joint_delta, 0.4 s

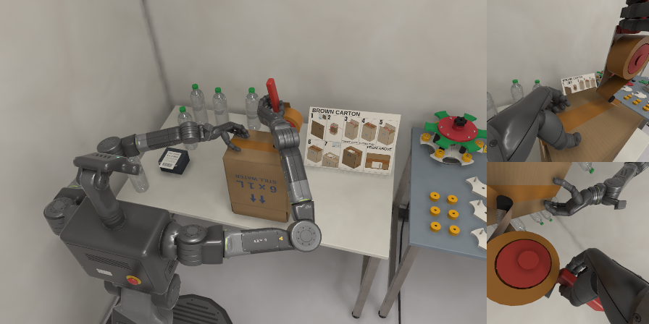R joints 71 70 -40 101 -86 38 72, 572 -350 1342, 99 -9 6, 10 96 -26, 16, tips 15 30 124, 21 62 125, 4 61 125, -13 60 121, -27 59 109. L joints 84 6 -79 76 54 -38 81, 556 -212 1139, -1 -72 -69, -96 21 -20, 58, tips 16 -10 124, 21 -83 125, 4 -83 125, -12 -84 122, -28 -86 109. Torso joints 357. Base. Camera -513 -607 2228, 64 24 -73, 27 -96 -7

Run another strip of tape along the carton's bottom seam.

R560454459534374592524485t494528488i500487495m500490496r501495498l500500500 L494498495494501496501501t493500499i500500500m500500500r498507500l500500500 B500500500
